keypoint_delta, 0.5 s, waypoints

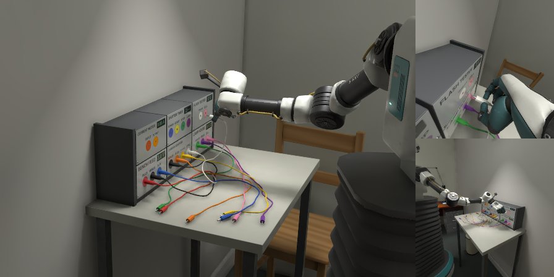R 39 478 1725, -36 89 26, 35 -13 93, 0, tips 18 36 106, 19 56 108, 7 45 63, -10 43 56, -22 42 51. Base. Camera 621, 1 30 95, 100 -2 0

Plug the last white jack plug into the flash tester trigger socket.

R494504500501498505502498504t502505498i500494497m500500500r500500501l500500500 B500500500
